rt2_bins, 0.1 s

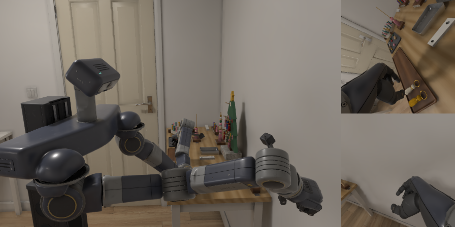R 652 -45 264, -14 55 -82, 97 25 1, 14, tips 15 26 124, 15 67 126, 7 43 75, -10 41 66, -22 39 59. L 169 679 77, -34 -8 -94, 24 -97 0, 11, tips 15 -28 124, 15 -66 126, 6 -43 74, -10 -40 66, -22 -39 59. Base. Camera 495 -721 664, -24 94 -24, 97 24 -2

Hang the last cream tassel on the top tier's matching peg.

0 128 128 128 128 128 128 216 128 128 128 128 128 128 128 128 128 128 128 128 128 128 128 125 127 124 127 134 128 225 128 128 128 128 128 128 128 128 128 128 128 128 128 128 128 128 128 128
